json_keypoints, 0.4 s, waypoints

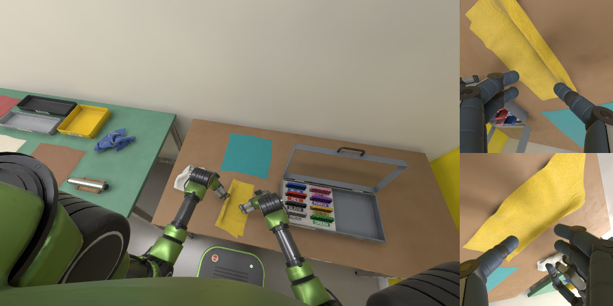R 377 -16 937, 0 51 -86, -76 56 33, 45, tips 0 -32 145, 12 30 147, -12 31 147. L 418 106 939, -5 -50 -87, 76 54 -35, 44, tips 0 31 146, 12 -30 147, -12 -30 147. Base. Camera 100 13 1825, 52 10 -85, 19 -98 0
{"right": {"points": [376.8, -77.8, 1039.8, 401.6, -34.3, 926.0, 352.2, 2.1, 947.7], "thumb": [0.0, -31.7, 145.5], "index": [11.5, 30.5, 146.7], "middle": [-11.5, 30.5, 146.7]}, "left": {"points": [423.9, 165.8, 1042.4, 442.7, 123.4, 927.2, 393.6, 88.6, 950.0], "thumb": [0.0, 31.3, 145.8], "index": [11.5, -30.0, 147.1], "middle": [-11.5, -30.2, 146.7]}, "base": [0.0, 0.0, 0.000]}

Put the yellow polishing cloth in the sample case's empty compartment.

{"right": {"points": [391.6, -48.5, 1028.1, 415.3, -15.3, 910.6, 352.8, 0.2, 920.5], "thumb": [0.0, -31.8, 145.4], "index": [11.5, 30.6, 146.6], "middle": [-11.5, 30.4, 146.6]}, "left": {"points": [415.0, 134.9, 1029.5, 435.6, 102.7, 911.2, 373.7, 88.7, 921.8], "thumb": [0.0, 31.4, 145.8], "index": [11.5, -30.1, 147.0], "middle": [-11.5, -30.3, 146.6]}, "base": [0.0, -0.1, 0.000]}
